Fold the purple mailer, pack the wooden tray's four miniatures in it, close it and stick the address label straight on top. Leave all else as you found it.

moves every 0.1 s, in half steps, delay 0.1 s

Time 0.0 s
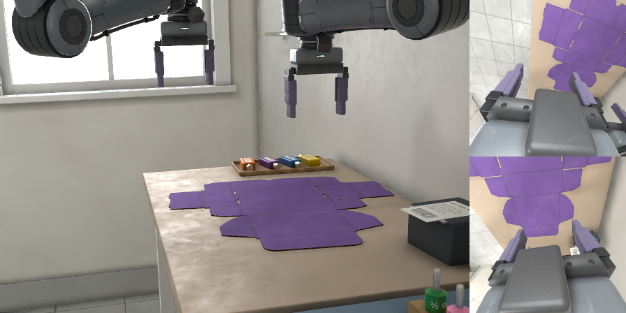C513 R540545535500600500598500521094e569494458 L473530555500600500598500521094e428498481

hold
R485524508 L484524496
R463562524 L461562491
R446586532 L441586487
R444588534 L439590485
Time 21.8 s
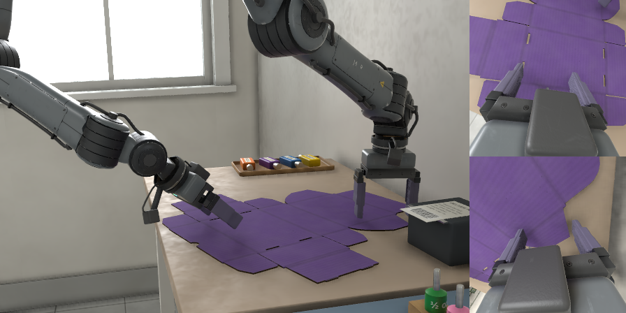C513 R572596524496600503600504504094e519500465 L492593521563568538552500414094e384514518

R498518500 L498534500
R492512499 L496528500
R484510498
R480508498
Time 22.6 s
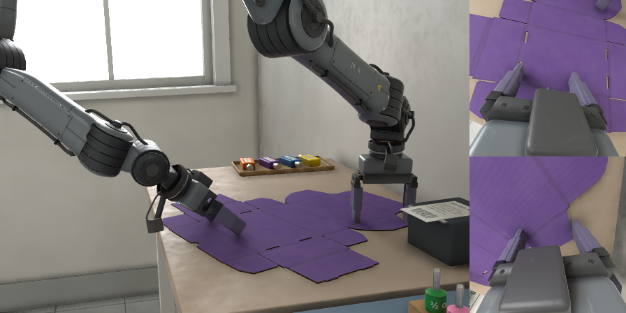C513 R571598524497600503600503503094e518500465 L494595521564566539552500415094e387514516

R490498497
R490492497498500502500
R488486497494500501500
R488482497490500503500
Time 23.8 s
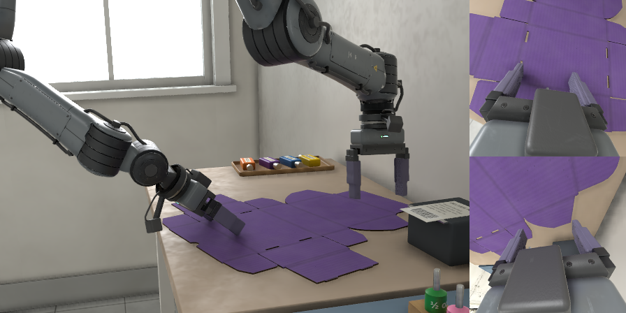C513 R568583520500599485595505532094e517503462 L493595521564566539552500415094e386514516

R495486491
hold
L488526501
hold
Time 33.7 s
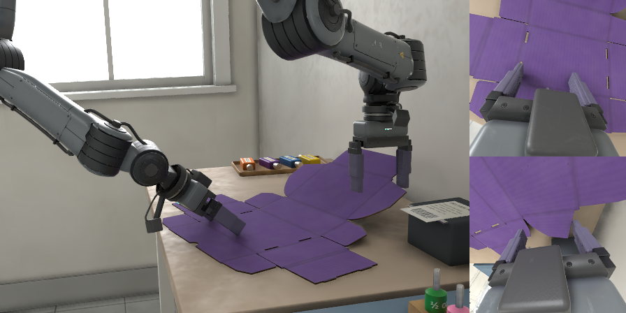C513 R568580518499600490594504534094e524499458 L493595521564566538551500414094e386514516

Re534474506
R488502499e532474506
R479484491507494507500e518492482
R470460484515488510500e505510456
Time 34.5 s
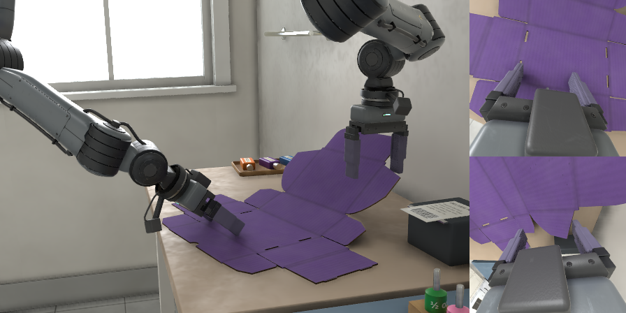C513 R564571515496600501591503541094e538491448 L493595521564566538551500414094e386514516

R466476480505494507500e525480459
R455468471508492501500e515488437
R440460463513490495500e506494416
R429462455516488486500
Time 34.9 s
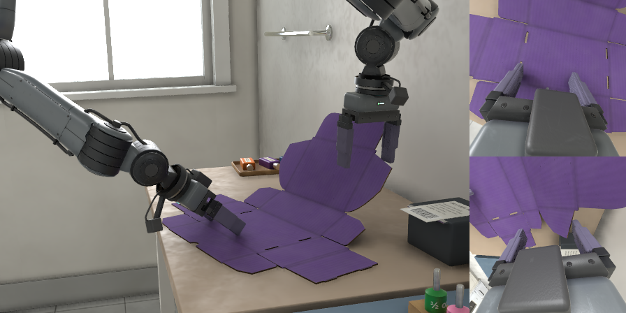C513 R558564511494600506589503545094e545486437 L493595521564566538551500414094e386514516

R425472453519490476500
R421484454524494467500
R422492459525496463500
R441498467517498472500
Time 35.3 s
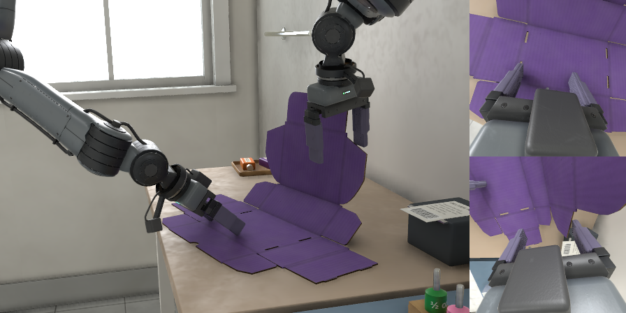C513 R543558501512597521585479549094e541485412 L493595521564566538551500414094e386514516

R466502480510500483500e473494440
R477504487508500487500e475494453
R477504489507500489500e485488460
R478504485507500489500e494480467
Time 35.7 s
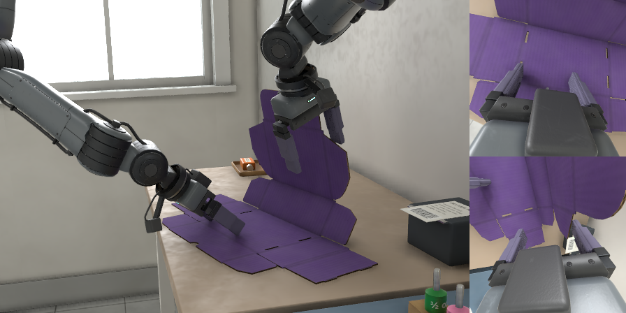C513 R534558496527591530579461547094e534484398 L493595521564566538551500414094e386514516

R477504487508500487500
R478504485508500487500
R477506487508500487500
R480510486506500487500
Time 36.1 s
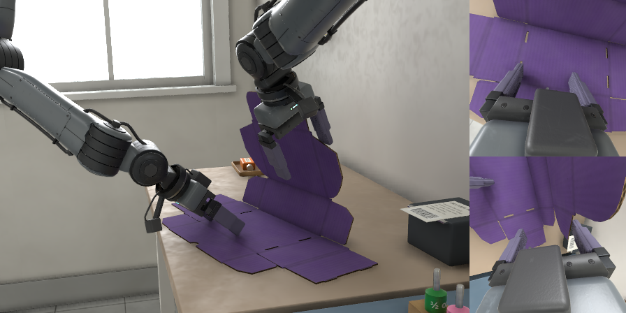C513 R529558494535587536575451544094e534480393 L493595521564566538551500414094e386513516

R482512484506500487500
R482512484506500487500e480532512
R480512482506500487500e469538508
R478512483506502487500e465540506
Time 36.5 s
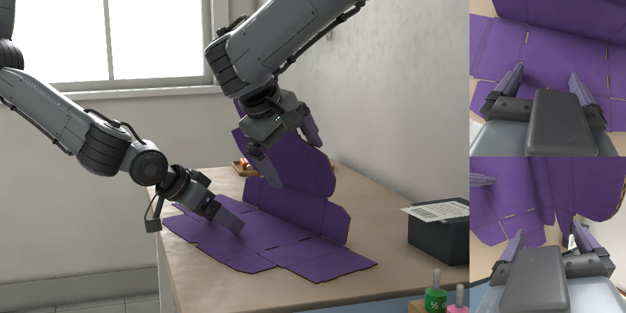C513 R524560491543581541570442541094e533484395 L493595521564566538551500414094e386514516

R478514483508502487500e455540503
R466528478513500475500e421554491
R451544468520500464500e383562484
R444554463523502460500e367556484
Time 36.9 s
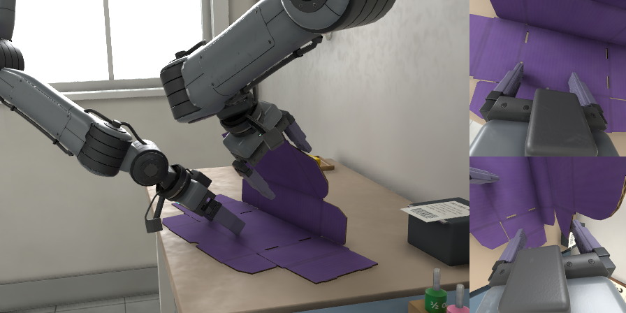C513 R519564488553571547561430536094e521493395 L493595521564566538551500414094e386514516

R451556468523502458500e364548492
R459558473521502460500e370542509
R464554478518502468500e387532523
R491514493503500494500e462504498
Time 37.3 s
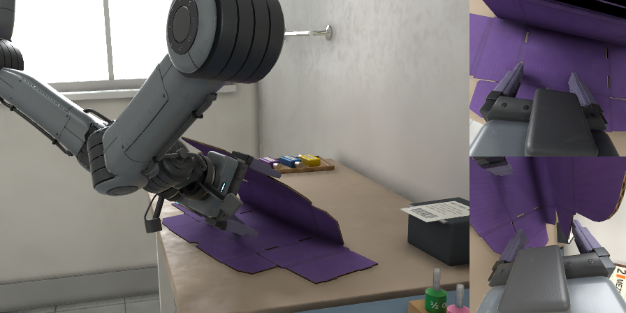C513 R509576481571542557537409521094e493504394 L493595521564566538551500414094e386514516

R521470509485500522500
R541446515478500534500
R544442523477500538500e567460462
R548444534475500545500e552462468
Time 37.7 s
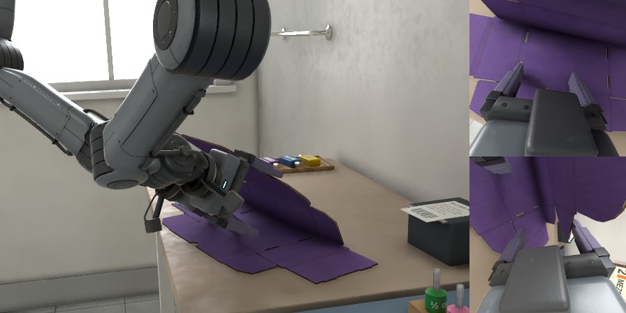C513 R512572482567551553544414526094e495500390 L493595521564566538551500414094e386514516

R558446539472498549500e541468475
R553456532477498538500e538478488
R536476520483500524500e532488502
R524490515488502517500e521494507
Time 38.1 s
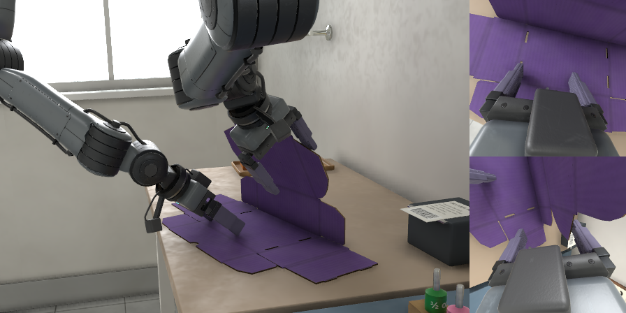C513 R524561490546579541568439540094e505494384 L493595521564566538551500414094e386514516

R522492515488502515500e495506505
R522492517488500515500e454528513
R522492517488500515500e414550530
R524492515488500515500e386566559
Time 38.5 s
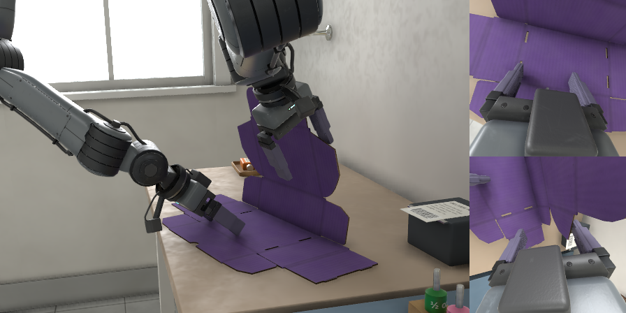C513 R530558494537587533575451544094e503496387 L493595521564566538551500414094e386514516

R527492511488500515500e374572596
R531496512486500514500e384566629
R534502516486502514500
R536504522486502516500
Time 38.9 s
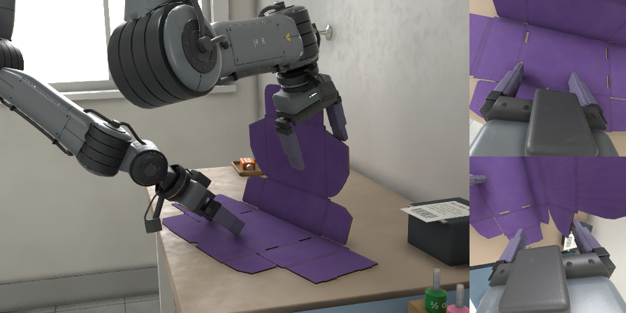C513 R537556497527593524580465548094e477511407 L493595521564566538551500414094e386514516

R538504523484500516500
R538502523486500516500
R540500521486502516500
R553494514488514517500
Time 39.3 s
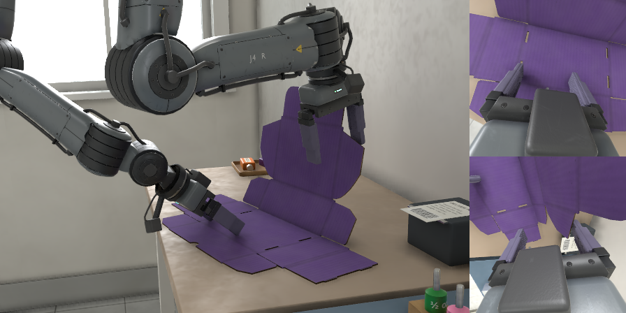C513 R545557502514598514585481550094e472515437 L493595521564566538551500414094e386514516

R568488504492532517500
R564492471501562512500
R550502437508592503500
R530520419512608497500
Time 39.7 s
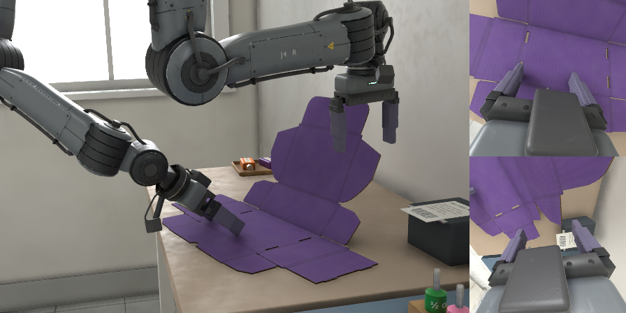C513 R559555502504600508596494526094e482514451 L493595522564566539551500414094e386514516

R515536421519610496500
R494558435522610499500
R472574450524608499500
R462572467520592498500
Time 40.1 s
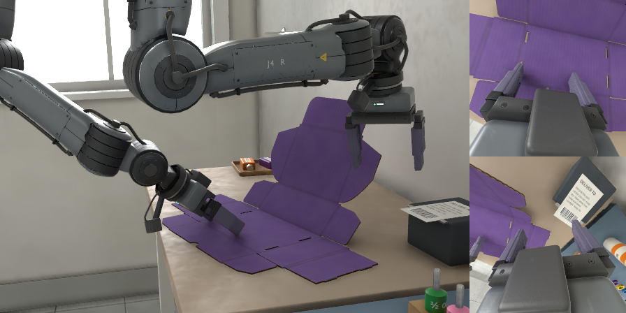C513 R562563485514598513583496444094e474515439 L493595521564566538551500414094e386514516

R464562480516572500500
R467556486514562502500e462492477
R465552488512558501500e465492488
R475534489508536501500e474494497
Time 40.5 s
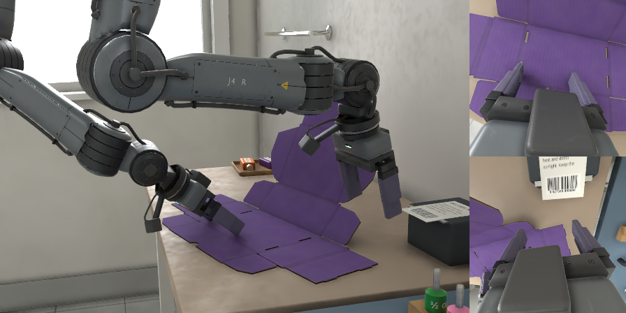C513 R555578480523596515535507407094e462514430 L493595521564566538551500414094e386514516

R490512497504512500500e490498501
hold
hold
hold
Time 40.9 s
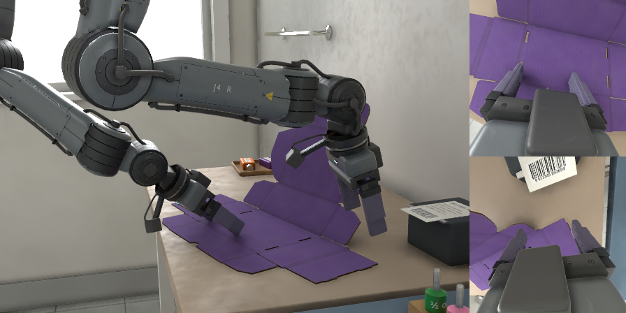C513 R552582479525596515519510402094e459513430 L493595521564566538551500414094e386514516

hold
hold
R496500498
hold
hold
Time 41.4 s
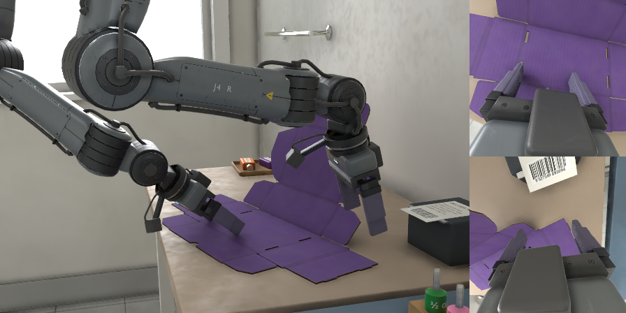C513 R552582479525596515520510403094e459513430 L493595521564566538551500414094e386514516

hold
R508494503498476504500
R515486508497452508500
R519484508497444510500
R519484508495440509500
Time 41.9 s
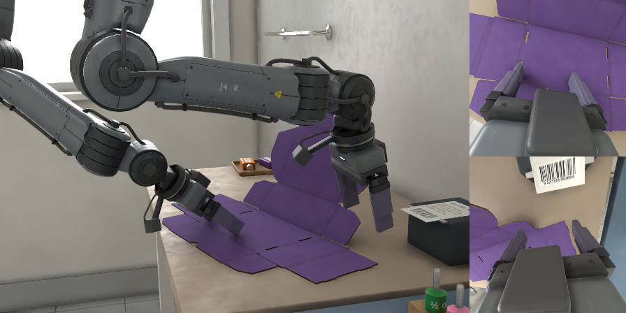C513 R554580480519596518537510408094e461513434 L493595521564566538551500414094e386514516

R525480511490422499500
R528476517485406488500
R523478525486400486500
R514482534487398488500
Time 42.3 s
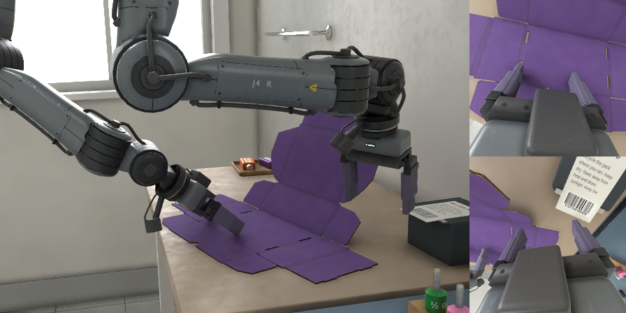C513 R560576483509598518583503444094e472515441 L493595521564566538551500414094e386514516

R505486543489402493500
R497492544490408497500
R488496547494420503500
R480500550495436507500
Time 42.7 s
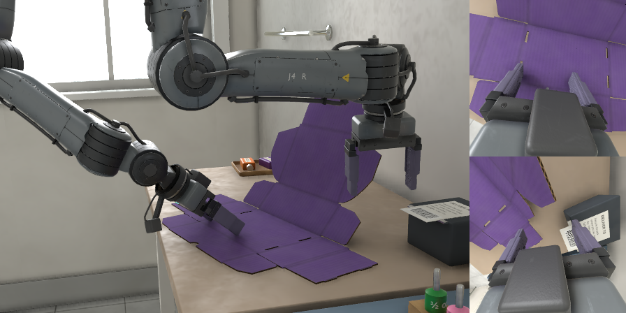C513 R562572492503599514599495516094e484515445 L493595521564566538551500414094e386514516

R472500551497456508500
R467500544501476506500
R465498526502490504500
R467494508
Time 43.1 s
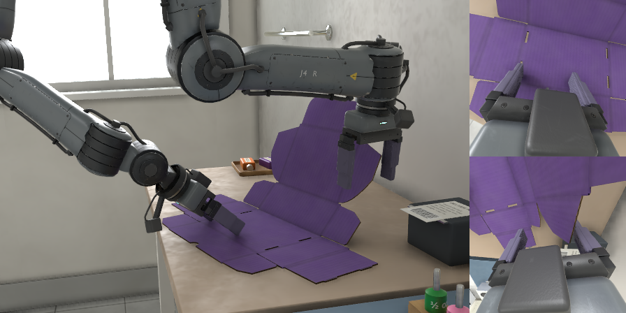C513 R557572503493599512586500550094e488513454 L493595521564566538551500414094e386514516

R478496499e472504495
Re477504487
hold
Re489504489
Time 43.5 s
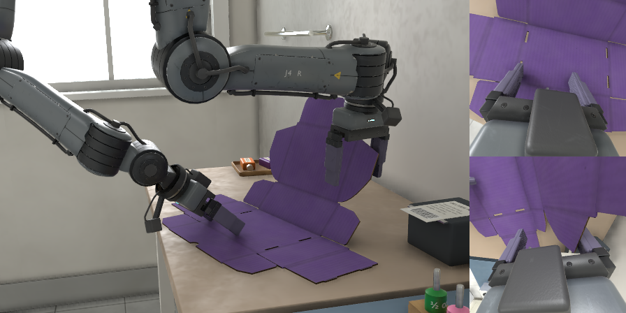C513 R552571505492599512586501551094e482514454 L493595521564566538551500414094e386514516

hold
Re489502487
hold
R498500498500500498460
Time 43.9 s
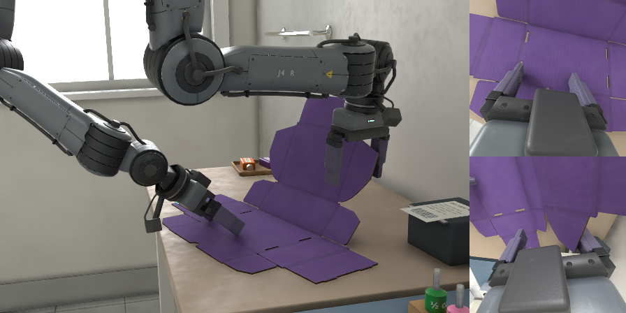C513 R552571505492599512586501551094e480514452 L493595521564566538551500414094e386514516

R487494492500500500460e482504486
R470482480500500500460e464504482
R457476475e454502481
R455476473500500498500e450500476
